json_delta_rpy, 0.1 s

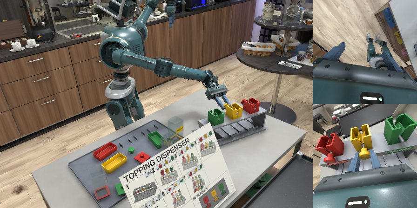R 654 -322 140, 49 -73 -47, -83 -56 0, 29. L 300 291 430, 0 0 -100, 0 -100 0, 110. Base. Camera 538 -1492 831, -18 85 -50, 98 18 -6

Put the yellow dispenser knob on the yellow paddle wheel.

{"right": {"position": {"x": 0.4, "y": -0.4, "z": -0.2}, "grip": 0.00}}
